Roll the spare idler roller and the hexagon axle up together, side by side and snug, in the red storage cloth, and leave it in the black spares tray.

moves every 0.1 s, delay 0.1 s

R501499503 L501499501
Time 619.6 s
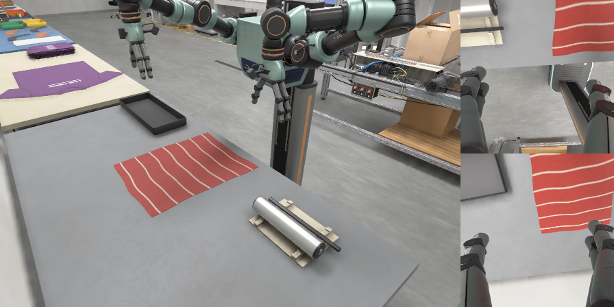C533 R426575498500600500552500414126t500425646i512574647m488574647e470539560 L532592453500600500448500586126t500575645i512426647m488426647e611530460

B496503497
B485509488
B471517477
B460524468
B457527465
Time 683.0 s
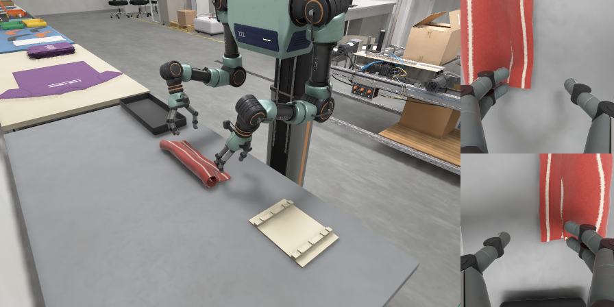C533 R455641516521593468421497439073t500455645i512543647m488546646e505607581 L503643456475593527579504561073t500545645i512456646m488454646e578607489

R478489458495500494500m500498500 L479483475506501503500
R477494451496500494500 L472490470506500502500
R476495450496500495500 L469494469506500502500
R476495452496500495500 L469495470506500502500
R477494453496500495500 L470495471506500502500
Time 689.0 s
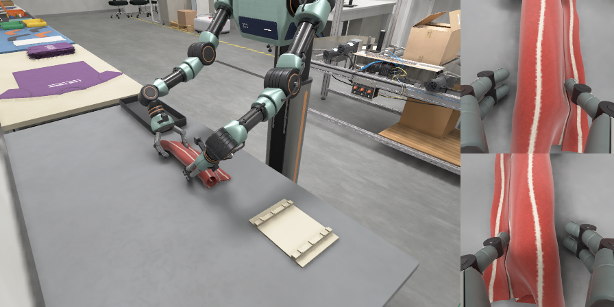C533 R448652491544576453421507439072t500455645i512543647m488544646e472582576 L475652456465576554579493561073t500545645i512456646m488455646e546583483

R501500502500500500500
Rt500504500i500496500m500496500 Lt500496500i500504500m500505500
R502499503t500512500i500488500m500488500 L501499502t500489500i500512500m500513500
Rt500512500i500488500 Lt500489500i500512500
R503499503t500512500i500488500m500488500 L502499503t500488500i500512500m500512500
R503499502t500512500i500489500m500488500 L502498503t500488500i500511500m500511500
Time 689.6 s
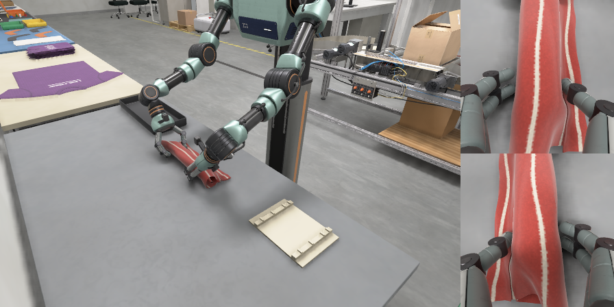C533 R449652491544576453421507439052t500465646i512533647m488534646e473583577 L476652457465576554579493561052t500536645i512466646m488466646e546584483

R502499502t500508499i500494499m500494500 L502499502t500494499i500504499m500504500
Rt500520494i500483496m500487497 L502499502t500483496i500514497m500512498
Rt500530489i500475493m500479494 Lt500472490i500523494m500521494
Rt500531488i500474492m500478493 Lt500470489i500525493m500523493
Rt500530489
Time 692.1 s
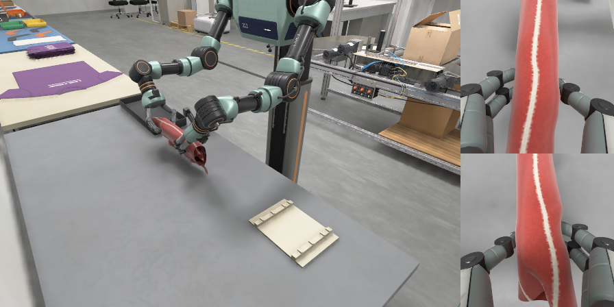C533 R439630500542577451421504439044t500470645i512533647m488529647e473589583 L466630466463577552578496562042t500530645i512468646m488474646e547589490

R471489541499500501500 L472489541499501502500
R471493543 L471493543
R472496543499500501500 L472496543
R472497543 L472496543499501501500
R473496542499500501500 L473496542
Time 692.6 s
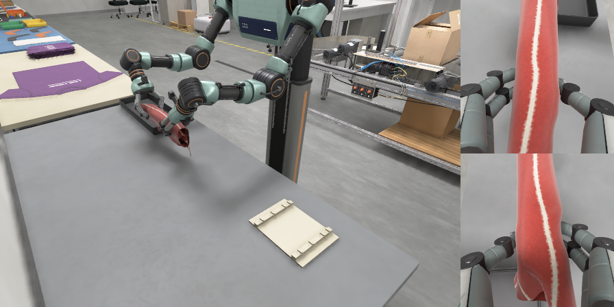C533 R423625521540576449421501439044t500470645i512533647m488529647e464591598 L450625487461576552579498562042t500530645i512468646m488474646e536591504

R474496540500500502500 L474495539499501502500
R485497524 L485496523
R496498509 L496498508
hold
hold
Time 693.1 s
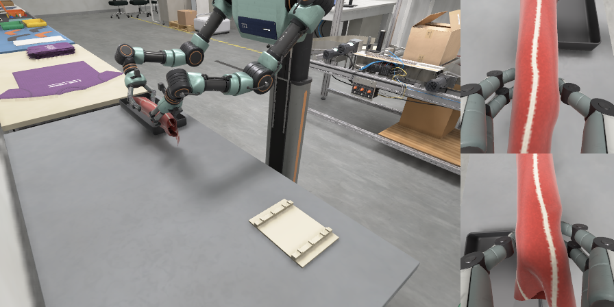C533 R412625537539576449420500439044t500470645i512533647m488529647e457590609 L439625502461577551579500561042t500529645i512468646m488474646e529589515

R502498499500499500500 Lt500472490
hold
R502498499 L503498499 B500499500
R503498497 L504498497 B499498499
R504497496 L504498496 B499496499
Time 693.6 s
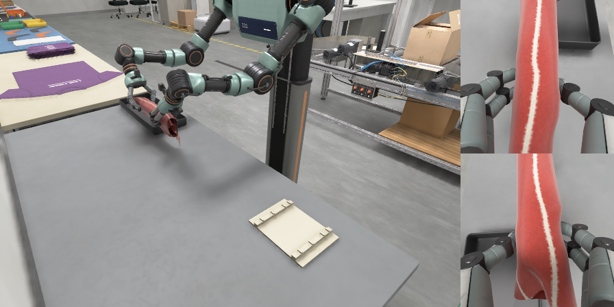C533 R413625536539576449421500439044t500470645i512533647m488529647e457590609 L439625502460576551579500561042t500530645i512468646m488475646e530590515

R504498496 L505497495 B499495499
R504498494 L505498494499499500500 B499494499
R504498493 L505498493 B499494498
R506497492500499501500 L507498491500500500500 B499492498
R507498490 L508498490 B498491498
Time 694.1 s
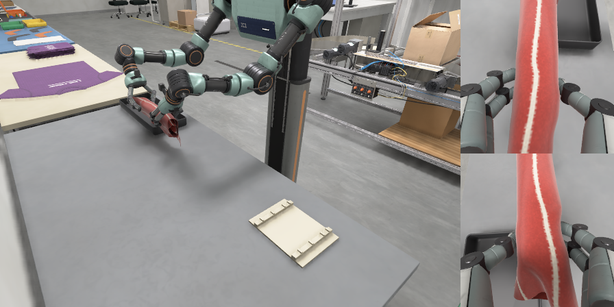C533 R413625536539576449420500439044t500470645i512533647m488529647e457590610 L439625502460577550579501561042t500530645i512468646m488475646e529590516

R507498489500499500500 L508498489 B498490498
R507498489 L508497488 B498490498
R508498488500499500500 L509497487500499500500 B498489497
R508498486 L510498486i500526493 B497488497
R509497485 L511498485 B497486497
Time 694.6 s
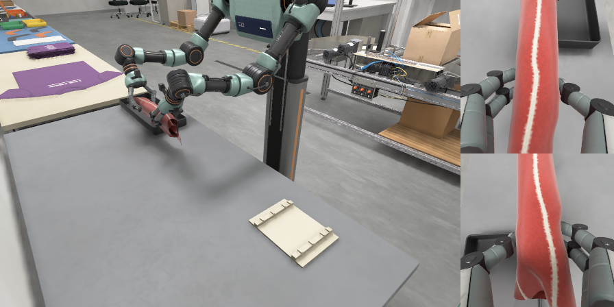C533 R413625536539576449421500439044t500470645i512533647m488529647e456589610 L440625501460576551579500561042t500530645i512468646m488475646e529590516

R509497485500499501500 L510498485499500500500 B497486497
R509498484 L511498484 B497485496
R509498483500499500500 L511498484500499500500 B497485496
R510498483500499500500 L511498483 B497485496
R510498482 L512498482 B497485496
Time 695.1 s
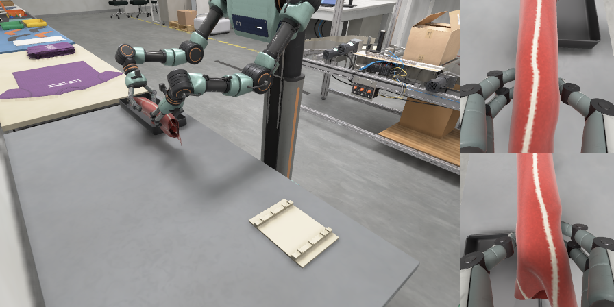C533 R413625535539576449421500439044t500470645i512533647m488529647e455588612 L440625501460576551579500562042t500530645i512468646m488474646e528591518

R510498482500499500500 L512498482 B497484496
R511498481500498500500 L512498482499499500500 B497483497
R510498482 L512498482 B497483496
R511498482 L512498482 B497483496
R511497481500499501500 L512498481500499500500 B497483496
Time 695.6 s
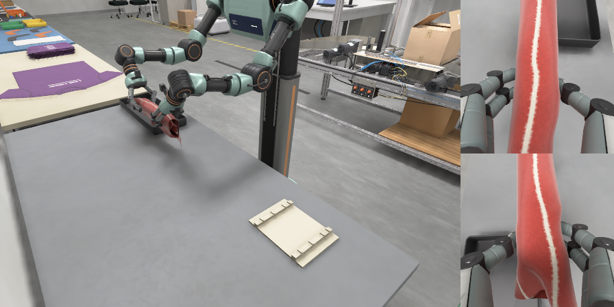C533 R414625535539576449421500439044t500470645i512533647m488529647e454586613 L440625501460577550579500561042t500530645i512468646m488474646e527590519

R510497482 L512498482 B496483496
R511498481500499500500 L512497482 B496483496
R511498482500499500500 L512497482 B497483496
R510497483 L512497483499499500500 B497484496
R509498483500499500500 L511498483 B497484496
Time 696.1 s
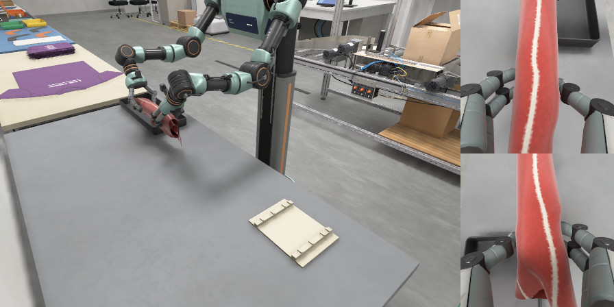C533 R414625535539577449421500439044t500470645i512533647m488529647e452582617 L441625500460576551579500561042t500530645i512468646m488474646e526588521

R510498482 L512498482 B497484496
R510497484500499501500 L511498484500500500500 B497485496
R509497485500499501500 L510498485500499500500 B497486497
R509497485500499500500 L510497486 B497486497
R509498485500499500500 L510497485 B497486497
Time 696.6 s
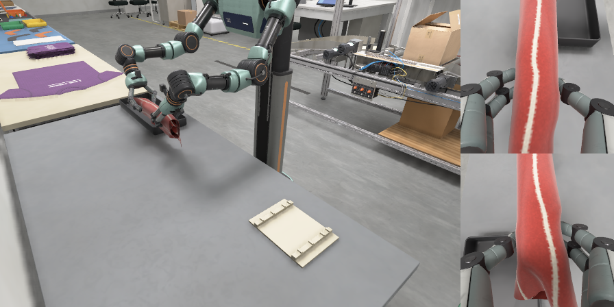C533 R414625534539577449421500439044t500470645i512533647m488529647e450578619 L441625500460576551579500562042t500530645i512468646m488474646e524586523

R508498488 L509497487 B497487497
R508498488 L509498488 B498488497
R507497489500499500500 L508498489499499500500 B498489497
R506497490 L507498490 B498490497
R506497491 L507498491 B498491498
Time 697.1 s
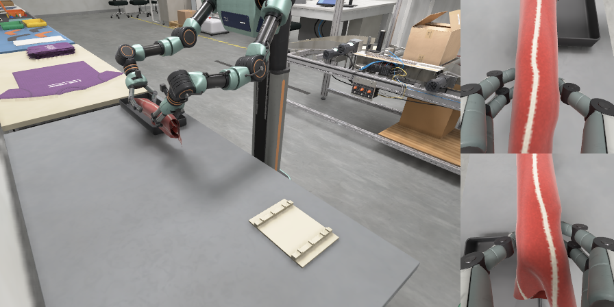C533 R414625534539577449421500439044t500470645i512533647m488529647e447572621 L441625500460577550579500562042t500530645i512468646m488474646e523584525

R506498493499499501500 L507497493500500500500 B499492498
R506498494 L506497493 B499493498
R505497496 L505497494 B499494499
R504497497 L504497496 B499495499
R503497498 L504498497 B499495499
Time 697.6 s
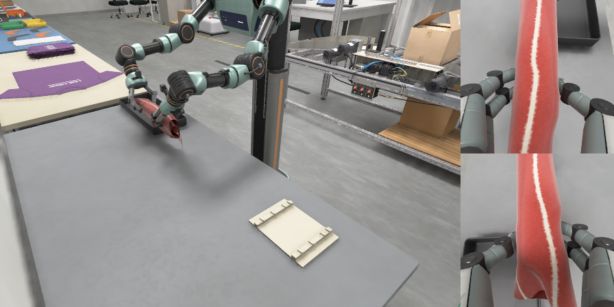C533 R414625534539576449421499439044t500470645i512533647m488529647e445569623 L441625499460576551579500562042t500530645i512468646m488474646e521582527

R503498499500499500500 L503498498
B499498500
hold
hold
hold
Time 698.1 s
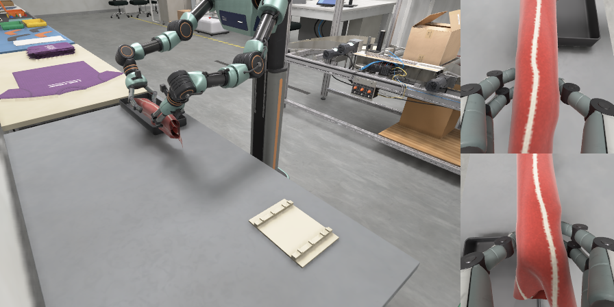C533 R414625534539576449421499438044t500470645i512533647m488529647e443566623 L441625500460576551579500561041t500529645i512468646m488474646e521581527

hold
R501498503 L501498502
L501498502
L501498502500500500500
R502497503
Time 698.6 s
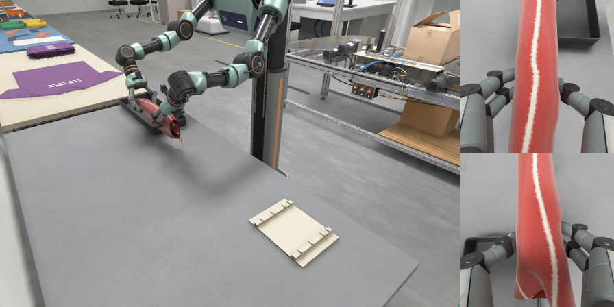C533 R414625534539577449421500438044t500470645i512533647m488529647e443565623 L441625500460576551579500561042t500530645i512467646m488474646e521581527

hold
hold
hold
hold
hold
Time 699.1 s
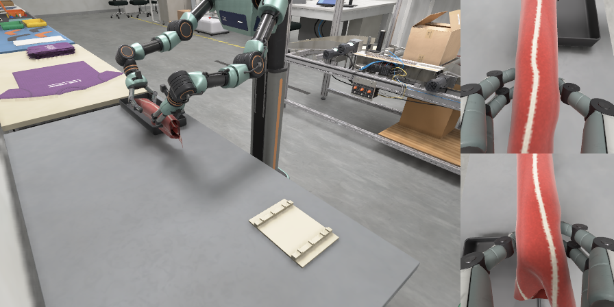C533 R414625534539576449421499438043t500470645i512533647m488529647e443566623 L441625500460576551579500562042t500530645i512468646m488474646e521581527

hold
hold
hold
hold
hold
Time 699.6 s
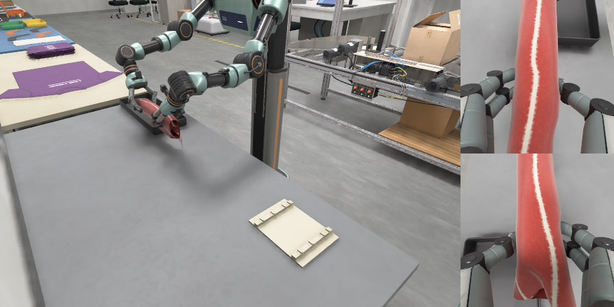C533 R414625534539577449421499438043t500470645i512533647m488529646e443566623 L441625500460576551579500562042t500530645i512467646m488474646e521581527

hold
hold
hold
hold
hold
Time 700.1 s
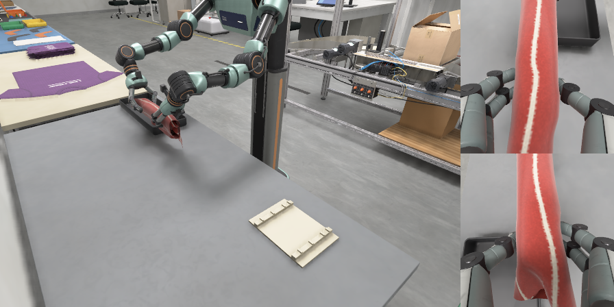C533 R414625534539577449421499438043t500470645i512533647m488529647e443566623 L441625500460576551579500562042t500530645i512467646m488474646e521581527

hold
hold
hold
hold
hold
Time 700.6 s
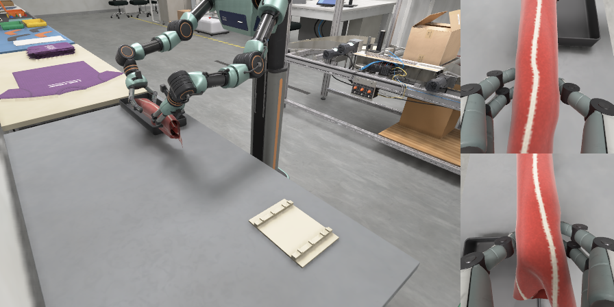C533 R414625534539577449421499438043t500470645i512533647m488529647e443566623 L441625500460576551579500562042t500530645i512468646m488474646e521581527

hold
hold
hold
hold
hold
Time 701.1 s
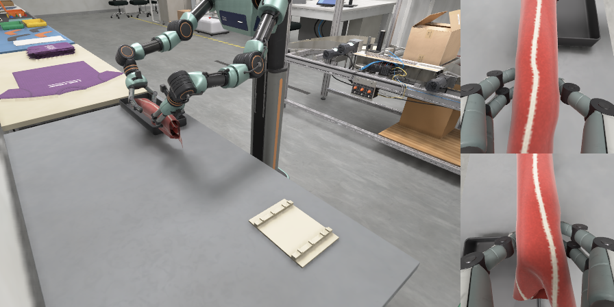C533 R414625534539577449421499438043t500470645i512533647m488529646e443566623 L441625500460576551579500562042t500530645i512467646m488474646e521581527

hold
hold
hold
hold
hold
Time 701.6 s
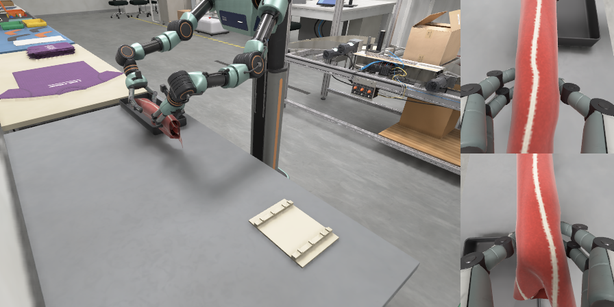C533 R414625534539577449421499438043t500471645i512533647m488528646e443566623 L441625500460576551579500562042t500529645i512468646m488474646e521581527

hold
hold
hold
hold
R490497521 L489497520
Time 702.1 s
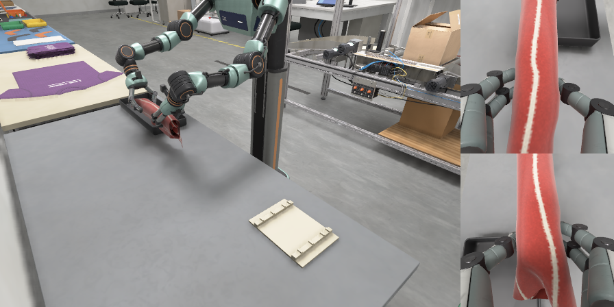C533 R414625534539577449421499438043t500470645i512533647m488529647e443566623 L441625500460576551579500562042t500529645i512468646m488474646e521581527

R478497540 L478497538
R472498550 L472498548
R471498549 L471497547
R473499546500500500500 L473498545
R474498545 L473498543
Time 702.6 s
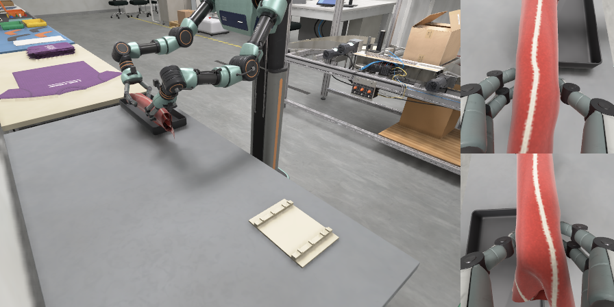C533 R402625554539576449421499439043t500471645i512533647m488528646e440577636 L428625519460576551579500562042t500530645i512468646m488474646e514588540

R474498545 L473498544
R473498546 L473497544
R473498546500500499500 L473497544
R473499545 L474498543
R479506538501500500500 L480506536
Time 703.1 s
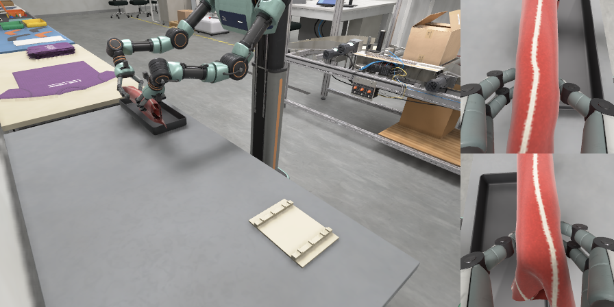C533 R388625574539576448421499439043t500471645i512533647m488528646e433579647 L415625540460576551579500561042t500529645i512468647m488474646e506589553

R486514530 L487515527500501499500
R494519523502500499500 L495520520501501498500
R500520519502499498500 L501521517
R508516517502499498500 L510517514501500498500
R516511516502500499500 L517512513501500498500
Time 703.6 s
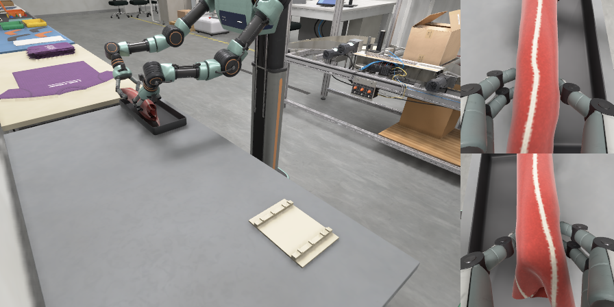C533 R381634590541576450421502439043t500470645i512533647m488528646e428577655 L407634555462577552579498561042t500530645i512468646m488474646e501588562

R520510516502500498500 L521510513501500498500
R521509515502500498500 L522510513502500498500
R520510514502500498500 L521510513502500497500
R519510514502499497500 L520511512502500497500
R515510511502499498500 L516511509
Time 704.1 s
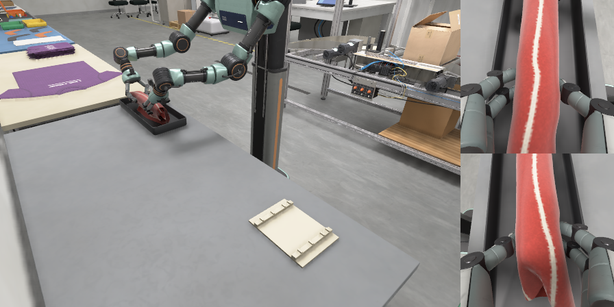C533 R390641598543576452421507440043t500471645i512533647m488528646e436587662 L416641563465576554579492561042t500530645i512468646m488474646e507595569

R511511507 L512512506501501499500
R505511503 L506511501
R500510499 L501510497
R495507496 L497508495499500501500
R493505494499500501500 L495506493
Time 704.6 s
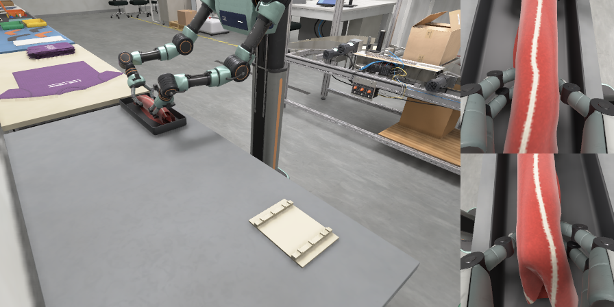C533 R393648601545576453421510440043t500471645i512533647m488528646e437588662 L420648566467576556579490561042t500529645i512468646m488474646e510596570

R493504494498500502500 L494505493498500501500
R494504495 L494504493498500502500
R497501497 L498502496
R500499499500499501500
R501498501
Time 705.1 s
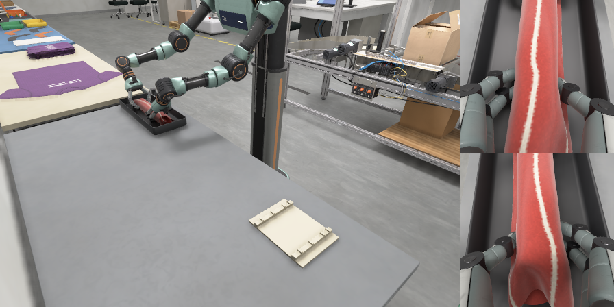C533 R390651598544576452421508439043t500471645i512533647m488528646e434585660 L417650563465576554579493561041t500529645i512468646m488474646e508595568

hold
hold
Rt500524492i500476494m500482495 L501499499t500475491i500524494m500517495
Rt500511497i500488497m500494498 L501498499t500489497i500512498m500505498
Rt500493501i500503500m500508500 Lt500507500i500496500m500490500
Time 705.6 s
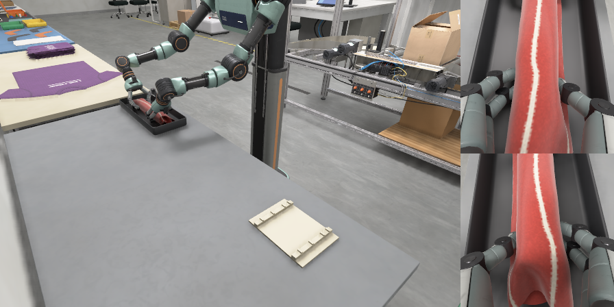C533 R390651598544576452421507439043t500471645i512533647m488528646e434585660 L416651563465576554579493561042t500530645i512467647m488474646e508595568

Rt500486501i500510500m500514500 Lt500514501i500490500m500483500
Rt500485500i500511499m500516500 Lt500515501i500488500m500482501
R502498500t500490500i500508500m500510500 Lt500510500i500491500m500488500
Rt500497500i500503500m500503500 Lt500503500i500497500m500496500
R502497500 L501498500m500501500
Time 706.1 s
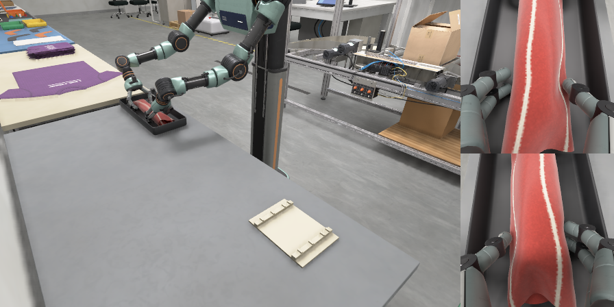C533 R390650598544576452421507439071t500455645i512543646m488543646e434585660 L417650563465577554579493561072t500545646i512456647m488455647e508594568

R500490502 L503489498
R498483504 L505479496
R497480505 L505475494
R498479505 L505475492
R496479504 L507475488498500500500
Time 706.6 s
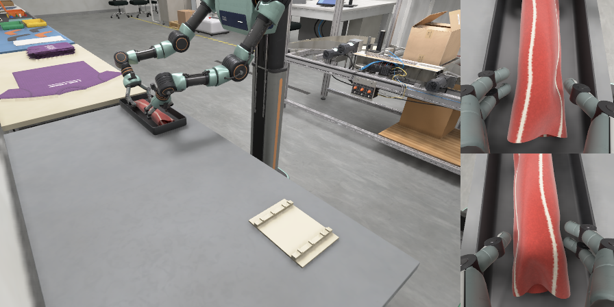C533 R389645599544576452421507439070t500456646i512543647m488543647e434586661 L418643561465577554579493561071t500544646i512457647m488457647e509595568

R494479504500501501500 L509474483496500500500
R492476504501501504500 L511475477493500499500
R490473505503500508500 L512477473491501499500
R487472505504499510500 L513477471491501499500
R485473505504500510500 L513478470491500499500
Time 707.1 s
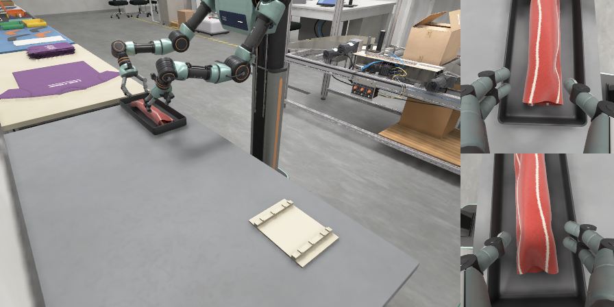C533 R384633601538580454420503440070t500456646i512543647m488543647e433586664 L422631551465582546579499561071t500544646i512457647m488457647e510595564

R484472505503500511500 L513478470491500499500
R485474505503500510500 L512479473491500500500
R491484503502500506500 L508486483
L503494494498500500500
R501499501 L501499500
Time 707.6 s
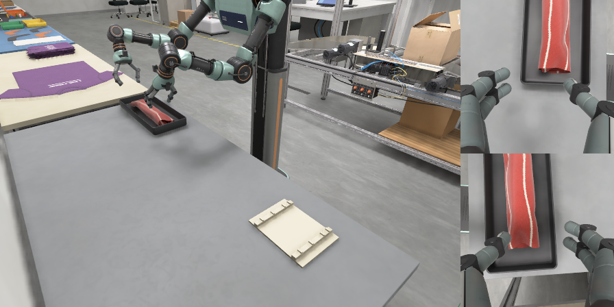C533 R376621604524588459421493439070t500456646i512543647m488543647e432584664 L428620536466588533579507561071t500544646i512457647m488457647e512594557

hold
hold
hold
R503499500
L502499500
hold
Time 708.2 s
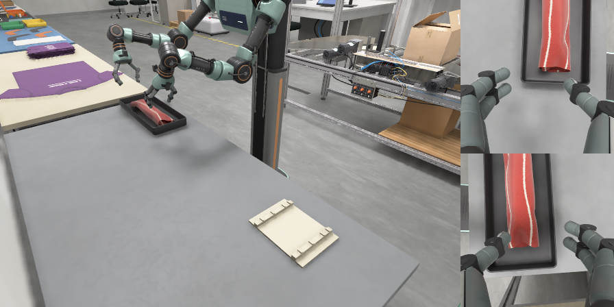C533 R376621604524588459421493439070t500456646i512543647m488543647e432584664 L428620536466588533579507561071t500544646i512457647m488457647e512594557

hold
hold
hold
hold
hold
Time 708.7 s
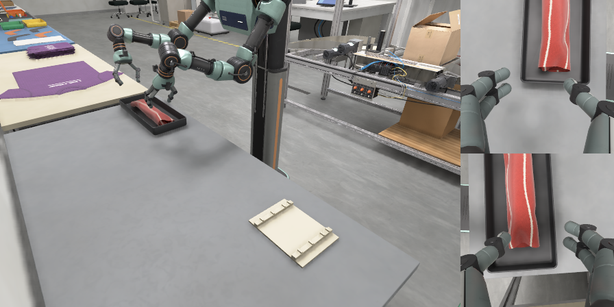C533 R376621604524588459421493439070t500456646i512543647m488543647e432585664 L428620536466588533579507561071t500544646i512457647m488457647e512594557

hold
hold
hold
hold
hold
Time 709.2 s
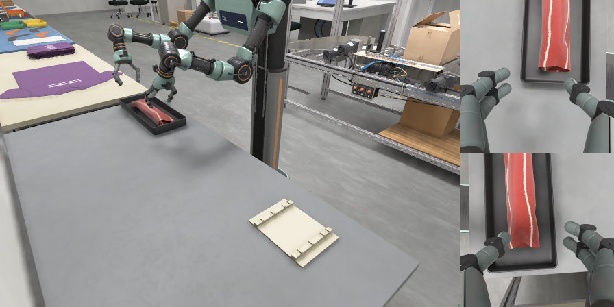C533 R376621604524588459421493439070t500456646i512543647m488543647e432585664 L428620536466588533579507561071t500544646i512457647m488457647e512594557

done
